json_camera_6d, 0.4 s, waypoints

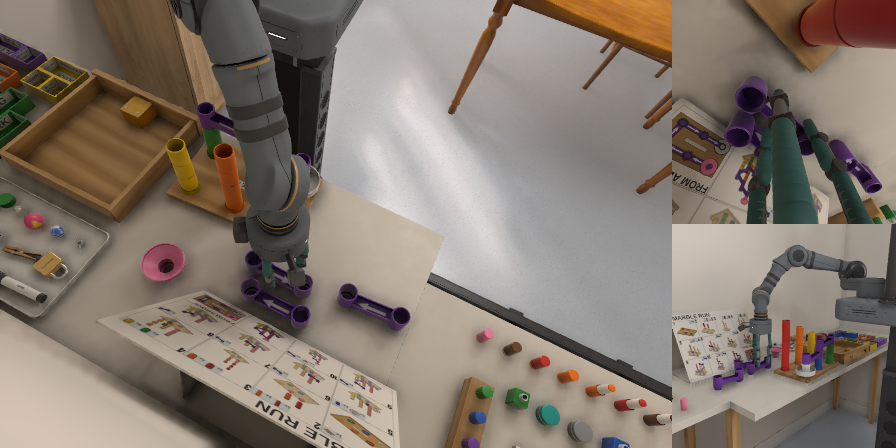R -110 87 792, -11 49 87, 43 -77 48, 56. Base. Camera 791, 11 -48 -87
{"arm": {"position": [-0.110, 0.087, 0.792], "rotation": [-0.898, -0.421, 0.127, 0.427, -0.766, 0.481], "gripper": 0.056}, "base": [0.000, 0.000, 0.000]}

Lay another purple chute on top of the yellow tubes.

{"arm": {"position": [-0.112, 0.093, 0.802], "rotation": [-0.903, -0.411, 0.128, 0.418, -0.767, 0.486], "gripper": 0.034}, "base": [0.000, 0.000, 0.000]}
